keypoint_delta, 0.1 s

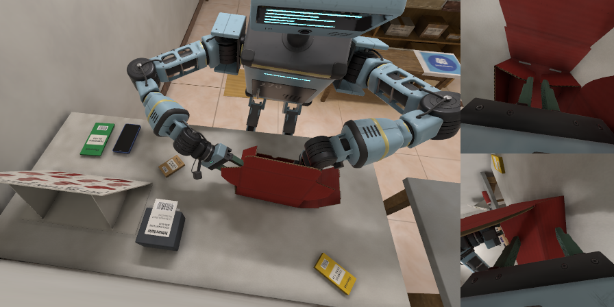R 39 682 357, 81 56 -19, -55 83 11, 72. L 255 700 326, 1 100 7, -22 7 -97, 18. Base. Camera 770, 1 85 53, 100 -1 0

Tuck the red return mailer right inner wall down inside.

R533490501478550496456520494 L501508500501501497503500505
